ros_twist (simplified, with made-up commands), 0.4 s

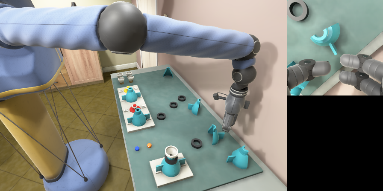R 976 -482 103, 1 0 -100, 68 73 0, 13, tips 0 -18 158, 15 17 160, -15 17 160. Base. Camera 551 -953 668, 9 81 -58, 99 -16 -6

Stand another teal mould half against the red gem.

twist: {linear: {x: -0.002, y: 0.000, z: -0.048}, angular: {x: 0.00, y: 0.00, z: 0.00}}
gripper: {position: 0.013}
thumb: {thumb_x: 0.000, thumb_y: 0.000, thumb_z: 0.000}
index: {index_x: 0.000, index_y: 0.000, index_z: 0.000}
middle: {middle_x: 0.000, middle_y: 0.000, middle_z: 0.000}
cmd_vel: {linear: {x: 0.000, y: 0.000}, angular: {z: 0.000}}
